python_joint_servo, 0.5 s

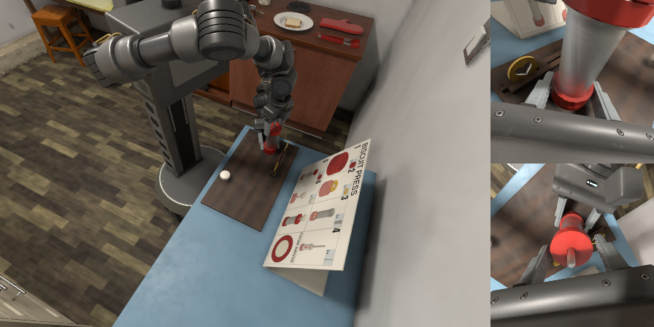R joints 119 -18 -121 91 -48 27 -151, 443 94 138, 0 0 -100, 12 99 0, 69. L joints 7 38 -48 129 -3 -41 -146, 442 93 26, 70 -59 -41, -64 -77 0, 56. Torso joints 676. Base. Camera 760 -488 790, -36 47 -81, 75 66 5
right.servo_j([2.085, -0.321, -2.118, 1.595, -0.840, 0.467, -2.638])
right.gripper.move(0.069)
left.servo_j([0.125, 0.660, -0.836, 2.260, -0.047, -0.717, -2.552])
left.gripper.move(0.056)
torso.move(0.676)
base.move(0.000, 0.000, 0.000)

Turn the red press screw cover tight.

right.servo_j([2.086, -0.320, -2.116, 1.598, -0.842, 0.467, -2.634])
right.gripper.move(0.021)
left.servo_j([0.126, 0.661, -0.837, 2.260, -0.049, -0.719, -2.549])
left.gripper.move(0.046)
